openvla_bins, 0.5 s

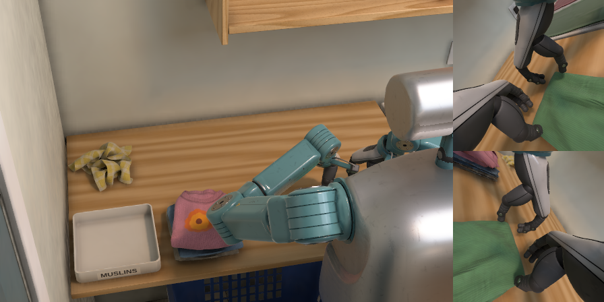R 363 88 1746, 8 82 56, -68 -37 63, 40, tips 15 20 124, 21 74 126, 4 74 126. L 262 95 1731, -4 84 54, -31 51 -80, 40, tips 15 -19 124, 21 -74 125, 4 -74 125. Base. Camera 1234, 1 -77 -64

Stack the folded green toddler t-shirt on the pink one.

127 146 147 122 142 135 106 128 128 128 128 128 128 128 128 128 128 149 149 122 118 121 106 128 128 128 128 128 128 128 128 128 128 128 128
